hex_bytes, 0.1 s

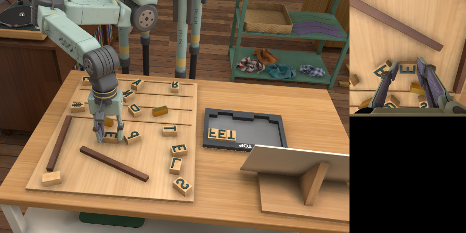R -167 685 733, 0 100 0, -100 0 5, 44. Base. Camera 728, 2 64 77, 100 -3 0

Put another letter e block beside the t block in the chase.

7FF8007F2800800800AE2800800800
